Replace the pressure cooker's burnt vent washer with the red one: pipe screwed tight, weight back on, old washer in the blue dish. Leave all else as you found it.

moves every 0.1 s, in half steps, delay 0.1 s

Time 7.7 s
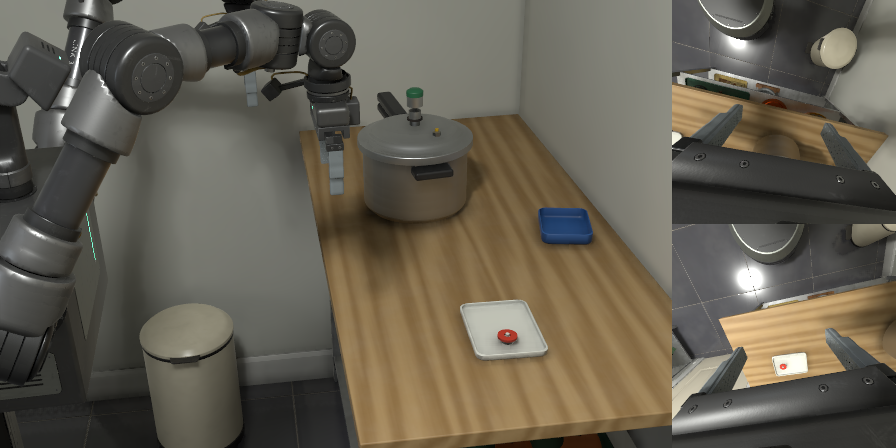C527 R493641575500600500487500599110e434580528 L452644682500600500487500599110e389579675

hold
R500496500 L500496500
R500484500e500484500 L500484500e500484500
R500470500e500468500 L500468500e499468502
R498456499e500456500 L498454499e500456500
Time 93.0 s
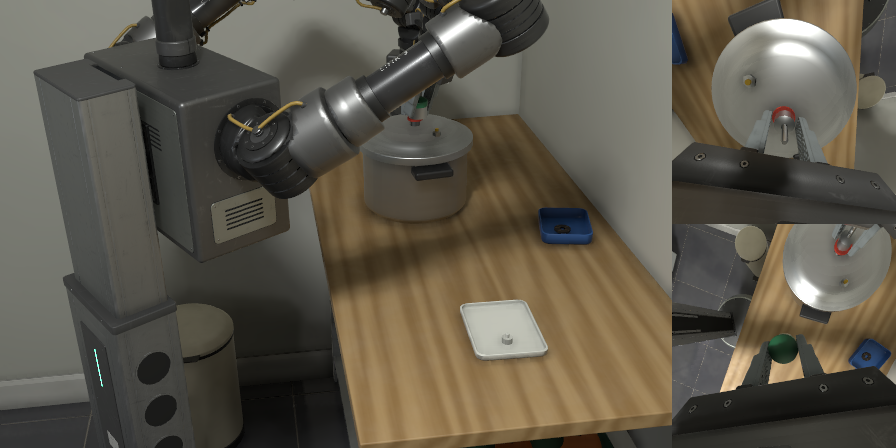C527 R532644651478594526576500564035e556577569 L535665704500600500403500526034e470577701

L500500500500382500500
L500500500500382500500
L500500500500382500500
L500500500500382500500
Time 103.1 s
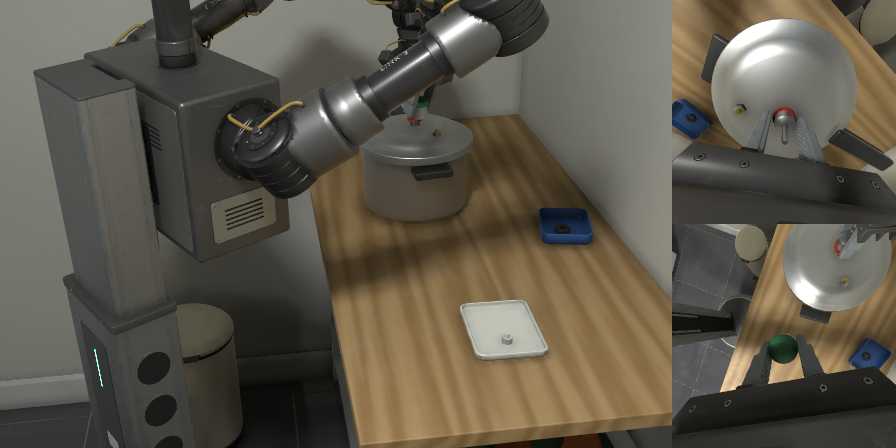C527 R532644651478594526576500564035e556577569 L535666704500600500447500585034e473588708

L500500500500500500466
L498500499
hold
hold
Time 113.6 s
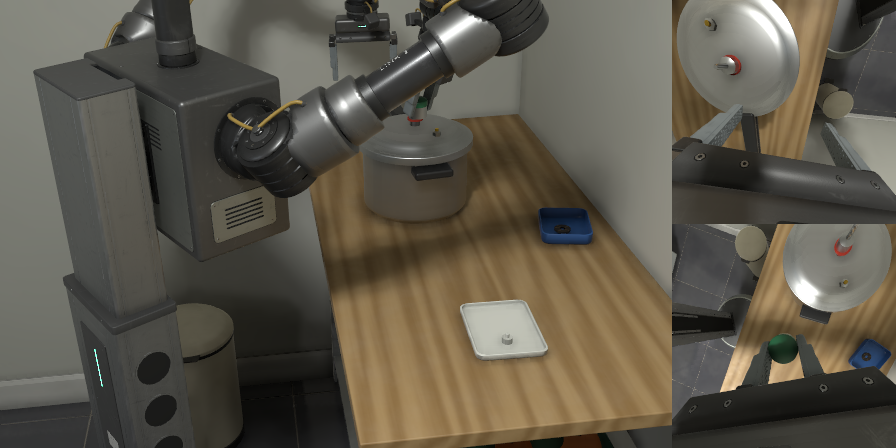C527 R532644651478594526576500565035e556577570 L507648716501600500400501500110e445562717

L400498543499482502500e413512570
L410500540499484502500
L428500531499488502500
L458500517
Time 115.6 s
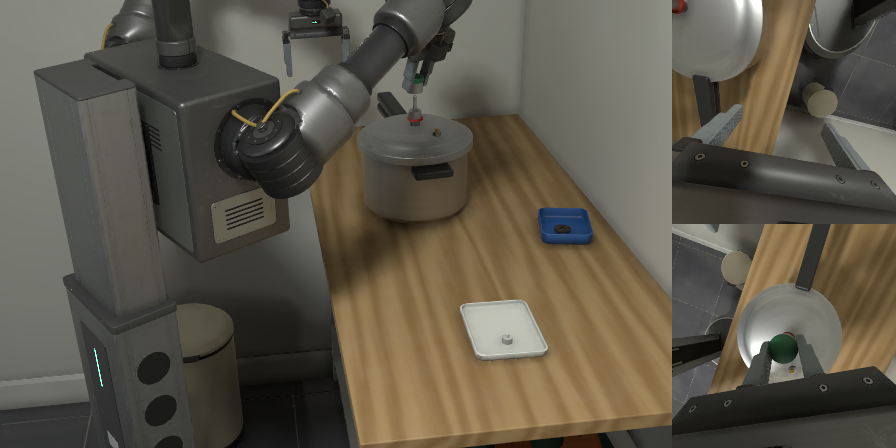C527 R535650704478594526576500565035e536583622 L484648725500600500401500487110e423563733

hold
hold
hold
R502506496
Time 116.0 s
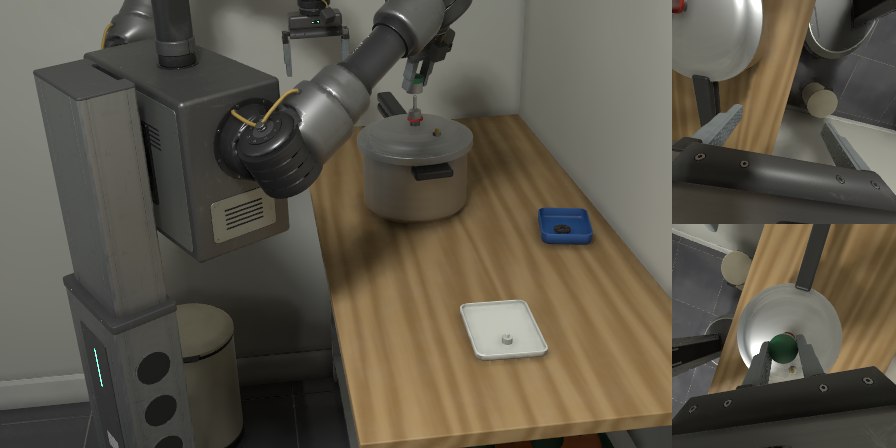C527 R535650704478594526576500565035e536583622 L484648725500600500401500487110e423563733

R502514496 L501500498
R499522497
R498524499
R500526500
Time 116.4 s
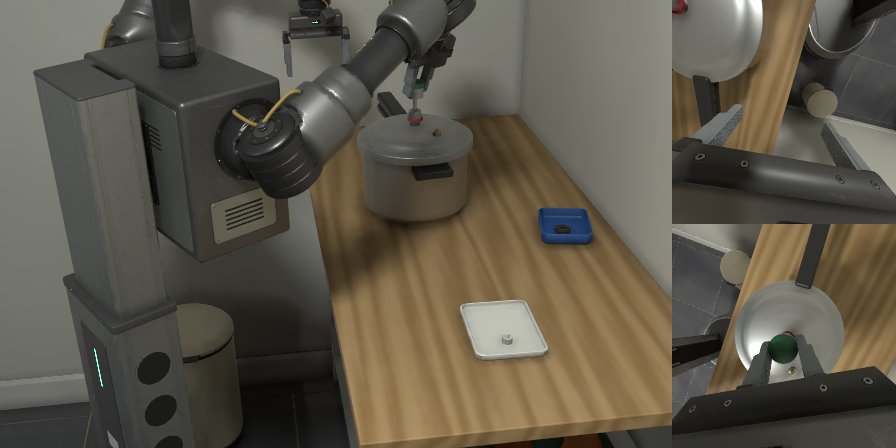C527 R535653704478594526576500565035e538585622 L484648725500600500401500487110e423563733

R500526500500500500526
R500518500
hold
hold
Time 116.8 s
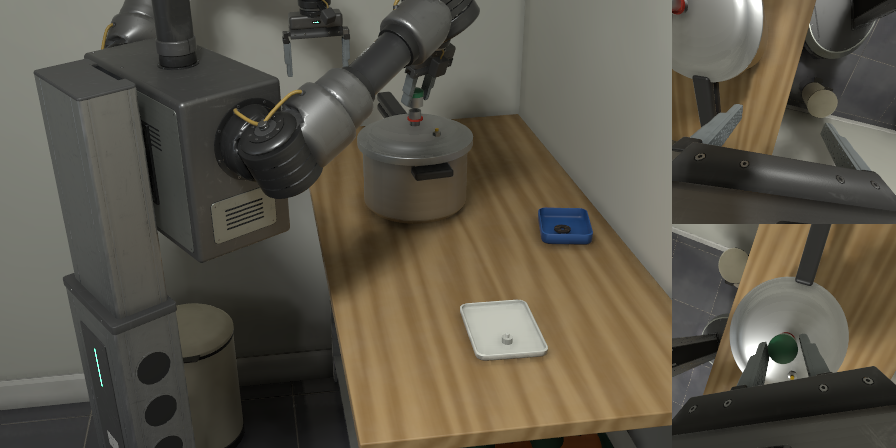C527 R535658704478594526576500565050e539588622 L484648725500600500401500487110e423563733

hold
hold
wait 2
R499464497500500500540
R498426495500500500540
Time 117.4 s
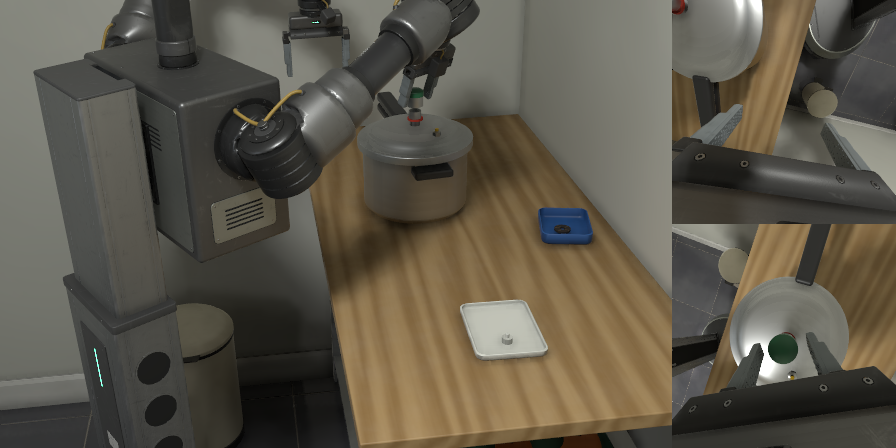C527 R535658704478594526576500565061e539588622 L484648725500600500401500487110e423563733

R492402476500500500540
R485404454500500500540
R483416440500500500534
R486436444
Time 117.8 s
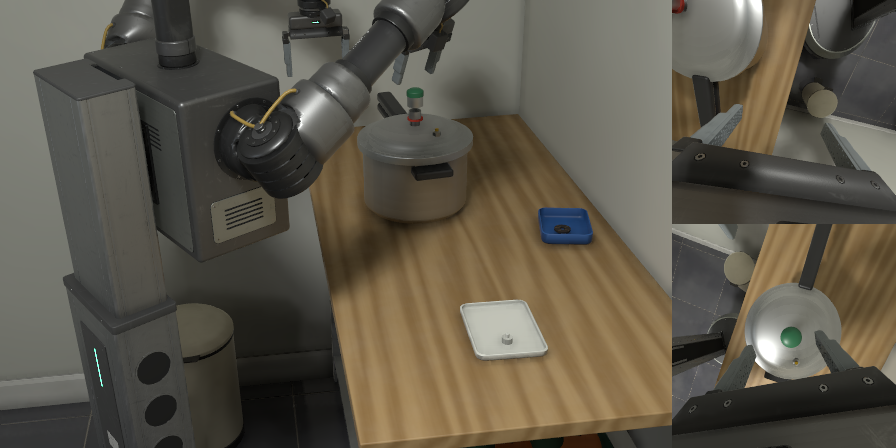C527 R533641700478594526576500565090e537577617 L484648725500600500401500487110e423563733

R491464464
R496486487
hold
hold
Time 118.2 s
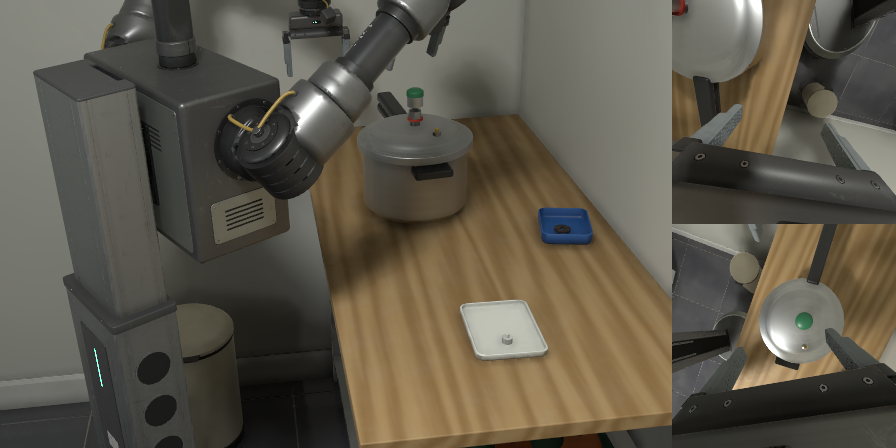C527 R531633692478594527576499565110e538572609 L484648725500600500401500487110e423563733

hold
hold
hold
hold
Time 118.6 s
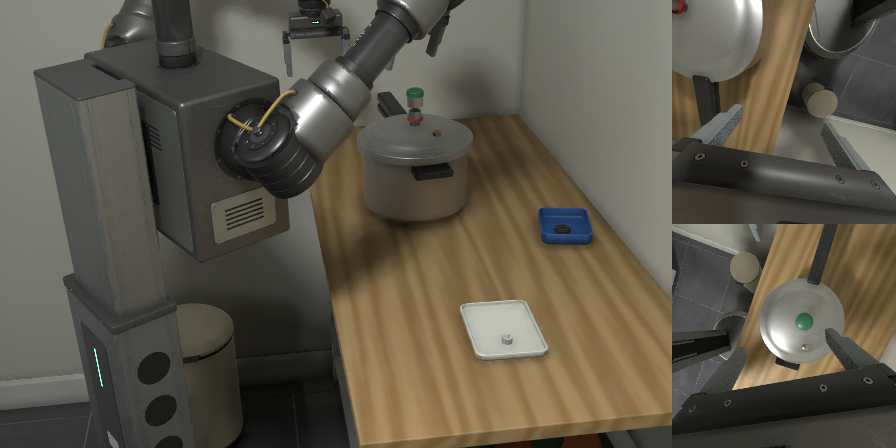C527 R531633692478594526576500565110e538572609 L484648725500600500401500487110e423563733

hold
hold
hold
hold
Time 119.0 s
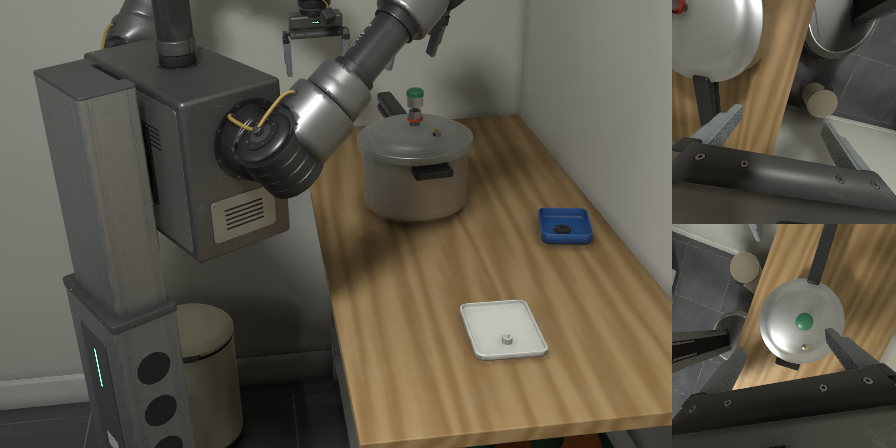C527 R531633692478594526576500565110e538572609 L484648725500600500401500487110e423563733

hold
hold
hold
hold
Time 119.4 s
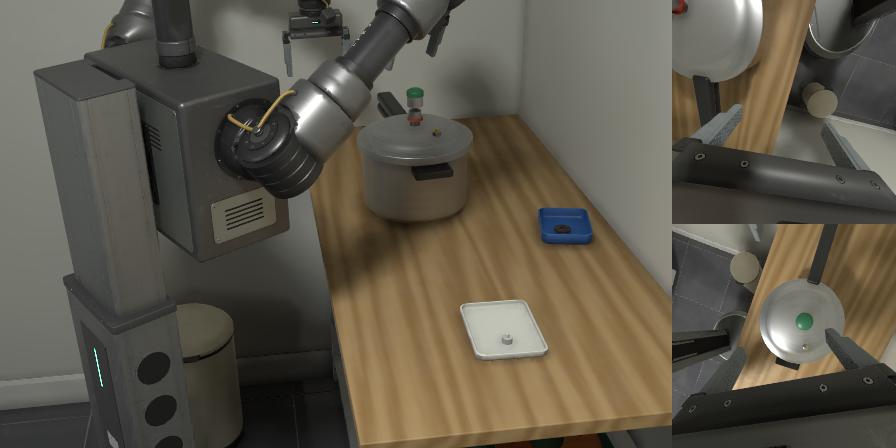C527 R531633692478594526576500565110e538572609 L484648725500600500401500487110e423563733

hold
hold
hold
hold
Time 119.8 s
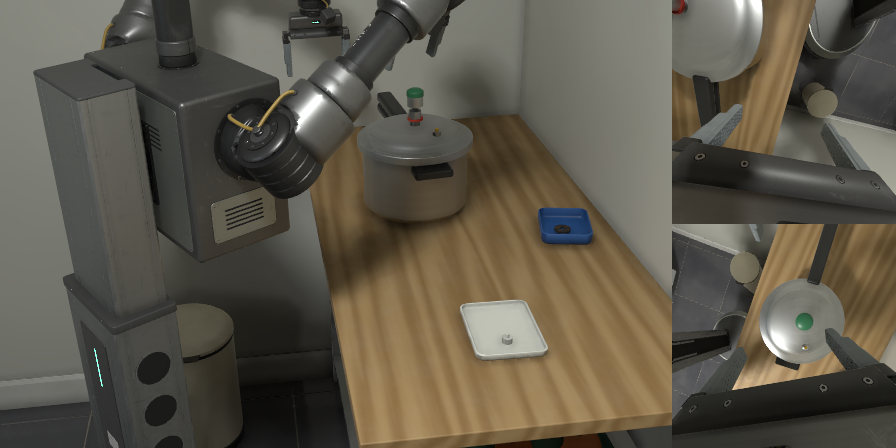C527 R531633692478594526576500565110e538572609 L484648725500600500401500487110e423563733

done
